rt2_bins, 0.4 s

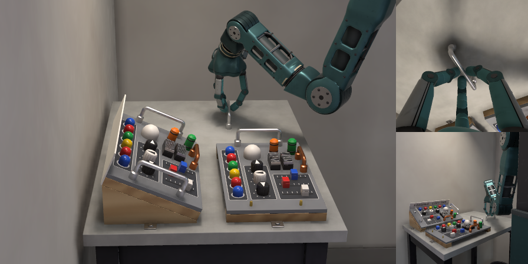R 465 -101 907, 0 -1 -100, -78 63 0, 11, tips 0 -13 152, 15 8 153, -10 6 153. Base. Camera -84 1463 1546, 34 -85 -40, -93 -38 1

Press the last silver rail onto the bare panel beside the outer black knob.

0 128 128 128 128 128 128 255 128 129 128 127 127 127 128 128 128 128 128 128
